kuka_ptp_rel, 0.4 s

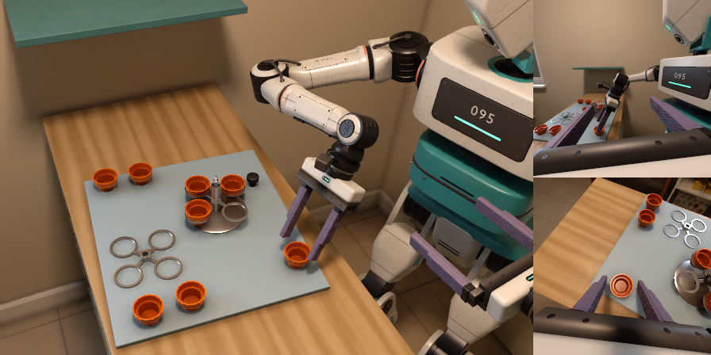R joints 73 41 -74 127 -126 97 81, 465 -145 73, 47 -2 -88, -4 -100 0, 70. L joints 39 35 -11 98 -50 90 -44, 402 105 283, -25 -97 -7, -96 24 14, 128. Torso joints 309. Camera 1064 322 901, -54 -52 -66, -72 69 5

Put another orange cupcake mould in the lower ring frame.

R: PTP_REL {A1 -1.96, A2 0.08, A3 -1.53, A4 -0.26, A5 -2.78, A6 -1.58, A7 0.30}
